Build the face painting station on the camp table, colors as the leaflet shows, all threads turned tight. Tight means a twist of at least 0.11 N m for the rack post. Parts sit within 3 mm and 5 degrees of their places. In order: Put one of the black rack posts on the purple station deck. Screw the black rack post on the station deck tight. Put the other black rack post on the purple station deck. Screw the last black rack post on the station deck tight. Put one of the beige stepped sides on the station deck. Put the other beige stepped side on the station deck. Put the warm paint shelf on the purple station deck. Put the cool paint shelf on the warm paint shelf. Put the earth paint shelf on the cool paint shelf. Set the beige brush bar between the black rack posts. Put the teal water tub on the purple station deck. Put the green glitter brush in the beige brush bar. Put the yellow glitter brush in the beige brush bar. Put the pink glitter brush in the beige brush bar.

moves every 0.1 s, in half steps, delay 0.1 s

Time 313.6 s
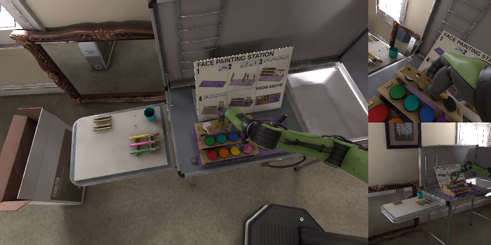C566 R546685335475596514464477590023t515527624i524565625m506565625r490544556e631669299

B446504443
B454503452
R497500499 B464502463
B476501476
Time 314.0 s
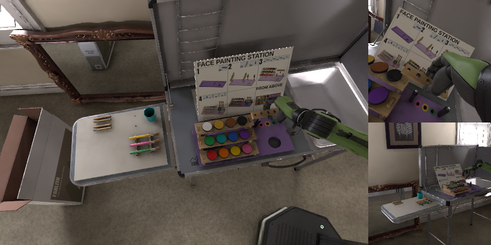C566 R590685347477596518479477595023t515527624i524565625m506565625r490544556e671669296

R495502499 B488501488
R491502501
R493502500
hold
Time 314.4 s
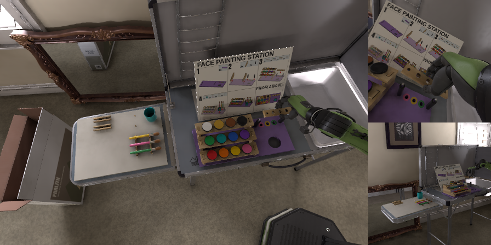C566 R598685348478596518482477596023t515527624i524565625m506565625r490544556e682669294

hold
hold
hold
hold
